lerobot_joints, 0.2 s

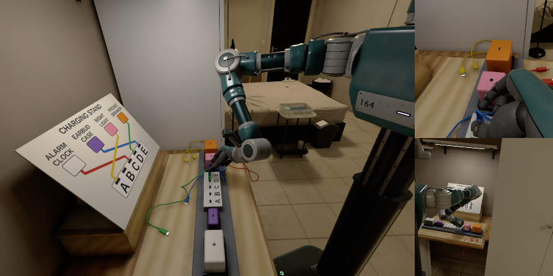R joints 86 40 -136 118 -140 101 42, 450 -278 103, 67 -21 -72, -35 -94 -5, 10, tips 15 29 125, 15 64 125, 6 44 74, -10 41 65, -22 39 60. Torso joints 841. Base. Camera 629 282 556, -25 -84 -49, -95 31 -5
{"j1.pos": 86.4, "j2.pos": 40.1, "j3.pos": -135.9, "j4.pos": 117.9, "j5.pos": -139.6, "j6.pos": 100.6, "j7.pos": 42.4, "grip.pos": 10, "thumb_x.pos": 14.8, "thumb_y.pos": 29.2, "thumb_z.pos": 124.5, "index_x.pos": 15.0, "index_y.pos": 64.3, "index_z.pos": 125.3, "middle_x.pos": 6.3, "middle_y.pos": 43.6, "middle_z.pos": 74.0, "ring_x.pos": -9.7, "ring_y.pos": 40.7, "ring_z.pos": 65.4, "little_x.pos": -21.6, "little_y.pos": 39.0, "little_z.pos": 59.7, "t1.pos": 841.0, "forward.pos": 0.0, "left.pos": 0.0, "turn_left.pos": 0.0}

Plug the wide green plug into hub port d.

{"j1.pos": 86.3, "j2.pos": 40.1, "j3.pos": -135.9, "j4.pos": 117.2, "j5.pos": -139.7, "j6.pos": 100.0, "j7.pos": 42.0, "grip.pos": 10, "thumb_x.pos": 14.6, "thumb_y.pos": 28.5, "thumb_z.pos": 124.1, "index_x.pos": 14.8, "index_y.pos": 64.0, "index_z.pos": 125.2, "middle_x.pos": 6.2, "middle_y.pos": 43.6, "middle_z.pos": 73.3, "ring_x.pos": -9.7, "ring_y.pos": 40.7, "ring_z.pos": 65.6, "little_x.pos": -21.4, "little_y.pos": 39.6, "little_z.pos": 59.2, "t1.pos": 841.1, "forward.pos": 0.0, "left.pos": 0.0, "turn_left.pos": 0.0}
